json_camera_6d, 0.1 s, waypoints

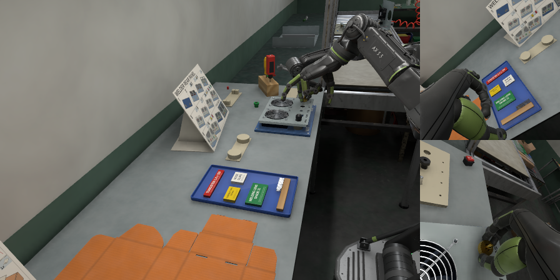R 478 -211 1646, 10 87 48, 78 -36 51, 20, tips 16 29 125, 24 65 126, 6 64 125, -10 43 56, -22 41 51. L 300 -117 944, 8 88 47, 93 11 -36, 61, tips 14 -6 125, 19 -31 88, 4 -132 119, -9 -33 68, -19 -34 62. Base. Camera 690, -7 -88 -47
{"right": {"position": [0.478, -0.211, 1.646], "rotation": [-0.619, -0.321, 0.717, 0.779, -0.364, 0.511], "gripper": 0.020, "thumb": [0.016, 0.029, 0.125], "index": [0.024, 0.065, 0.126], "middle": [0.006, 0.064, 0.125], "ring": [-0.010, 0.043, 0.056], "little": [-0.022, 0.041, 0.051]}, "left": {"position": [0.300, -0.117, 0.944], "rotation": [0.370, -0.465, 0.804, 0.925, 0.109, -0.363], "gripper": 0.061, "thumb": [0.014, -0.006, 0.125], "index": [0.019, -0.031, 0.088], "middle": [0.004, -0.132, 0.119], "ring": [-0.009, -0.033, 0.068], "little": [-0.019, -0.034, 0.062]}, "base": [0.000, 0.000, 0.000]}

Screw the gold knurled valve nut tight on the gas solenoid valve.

{"right": {"position": [0.479, -0.210, 1.646], "rotation": [-0.624, -0.316, 0.714, 0.775, -0.364, 0.516], "gripper": 0.030, "thumb": [0.016, 0.023, 0.125], "index": [0.024, 0.071, 0.126], "middle": [0.006, 0.069, 0.126], "ring": [-0.010, 0.043, 0.056], "little": [-0.021, 0.041, 0.051]}, "left": {"position": [0.301, -0.117, 0.944], "rotation": [0.370, -0.465, 0.804, 0.925, 0.105, -0.365], "gripper": 0.061, "thumb": [0.014, -0.006, 0.125], "index": [0.019, -0.031, 0.088], "middle": [0.004, -0.132, 0.119], "ring": [-0.010, -0.033, 0.067], "little": [-0.018, -0.034, 0.062]}, "base": [0.000, 0.000, 0.000]}
